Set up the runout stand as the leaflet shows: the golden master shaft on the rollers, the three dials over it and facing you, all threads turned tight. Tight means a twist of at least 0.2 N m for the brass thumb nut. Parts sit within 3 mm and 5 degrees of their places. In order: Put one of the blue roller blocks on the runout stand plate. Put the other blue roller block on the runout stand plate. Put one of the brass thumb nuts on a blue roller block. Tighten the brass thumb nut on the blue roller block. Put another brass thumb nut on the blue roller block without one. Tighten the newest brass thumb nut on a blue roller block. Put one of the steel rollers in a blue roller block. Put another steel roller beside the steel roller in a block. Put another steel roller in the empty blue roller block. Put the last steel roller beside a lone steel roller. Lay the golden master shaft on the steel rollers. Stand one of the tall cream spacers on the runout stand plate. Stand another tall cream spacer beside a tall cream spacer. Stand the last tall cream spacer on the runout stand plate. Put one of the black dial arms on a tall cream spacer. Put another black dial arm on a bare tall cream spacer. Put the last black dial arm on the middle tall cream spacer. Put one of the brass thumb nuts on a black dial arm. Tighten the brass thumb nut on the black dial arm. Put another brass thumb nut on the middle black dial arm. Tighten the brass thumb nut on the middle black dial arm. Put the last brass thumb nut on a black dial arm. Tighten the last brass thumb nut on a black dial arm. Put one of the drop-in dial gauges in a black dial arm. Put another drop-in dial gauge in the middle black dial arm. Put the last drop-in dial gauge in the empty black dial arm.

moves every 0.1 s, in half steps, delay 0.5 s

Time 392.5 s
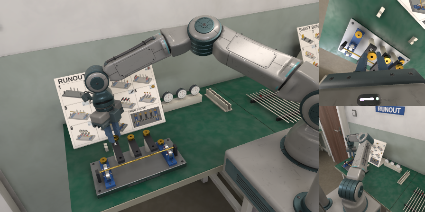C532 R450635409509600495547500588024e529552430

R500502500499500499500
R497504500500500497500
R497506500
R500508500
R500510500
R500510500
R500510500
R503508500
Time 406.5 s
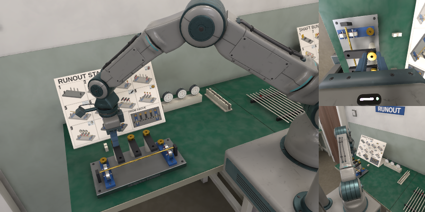C532 R450639410501600500485500599026e520531387

R501500501500404500500
R501500501500382500500e512496543
R500498500500380500500
R500498500500380500500
R500500500500378500500
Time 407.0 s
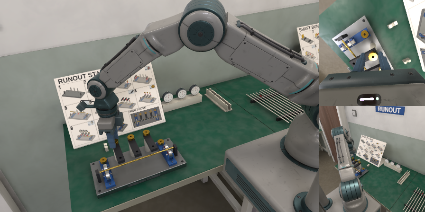C532 R449639409501600500500500600034e520532387

R501500501500378500500
R501500501500380500500
R503500500500380500500
R501500499500380500500
R501500501500380500500e512512543
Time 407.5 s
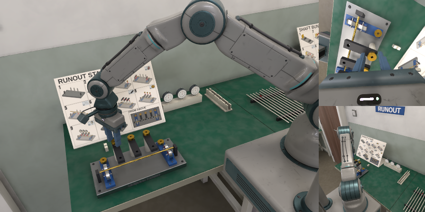C532 R449639410501600500418501557034e522531395

R501500501500378500500
R501500501500378500500
R500500500500380500500
R500502500500380500500
R501502501500380500500
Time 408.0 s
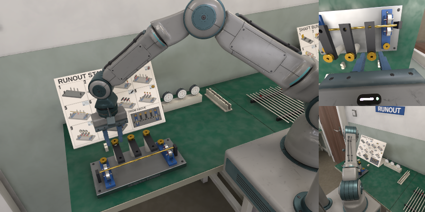C532 R450639410501600500419501441034e525533407

R503500500500380500500
R501500499500380500500
R500500500500378500500
R500500500500378500500e505526533
R500500500500380500500
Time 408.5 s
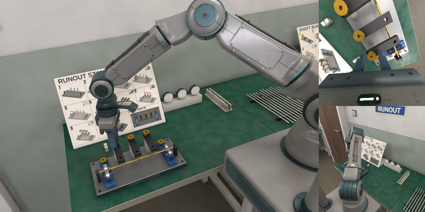C532 R449639410500600500519500402034e527537416

R501500501500380500500
R501500501500380500500
R500500500500378500500
R500500500500378500500e506528524
R501502499500388500466
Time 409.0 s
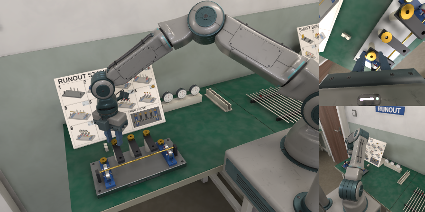C532 R450639410500600500597499475034e528543424

R501500501500430500500
R500498500500474500500
hold
hold
hold
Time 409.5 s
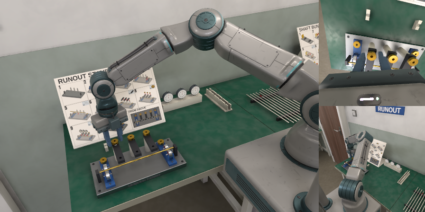C532 R450639410501600500565500576034e530550430

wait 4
R501496501500550500500
R501496501500600500500
R501496501500620500500
R501496501500622500500e497478481
R501496501501622499500
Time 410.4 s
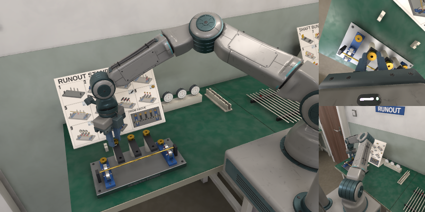C532 R450639410501600500548500588024e530550430

R501496501501620499500
R501496501501620499500
R501496501501622499500
R503496500501622499500e494478473
R503496500500622500500
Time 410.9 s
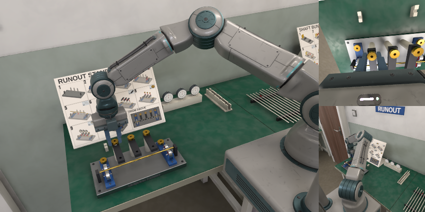C532 R449639410501600499599500515024e529544425

R503496500500622500500
R503496500500620500500
R503496500500620497500
R501496499499622499500
R501496499500622500500
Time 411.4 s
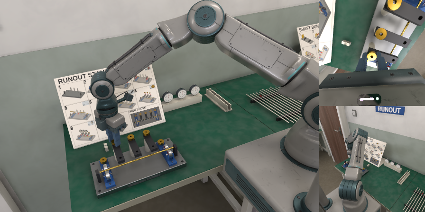C532 R449639410500600500565499424024e527539419

R501496499500620500500
R501496499500620500500e495490470
R501496499500620500500
R500496497500622500500
R500496497500622500500
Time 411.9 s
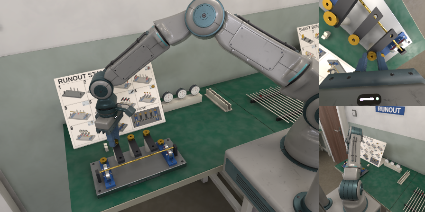C532 R449639410501600499460500408024e525535410

R499496496499620499500
R499496496499620499500
R499496496500620500500
R499496496500620500500
R499496496499620501500
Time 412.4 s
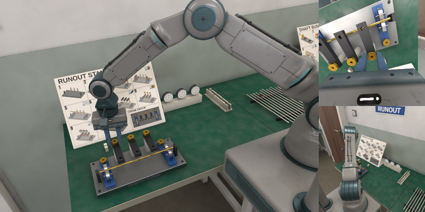C532 R450639410500600500400500508024e523532399

R499496496500612500510
R499496496500572500500
hold
R501500501500504500500
R501500504500492500500
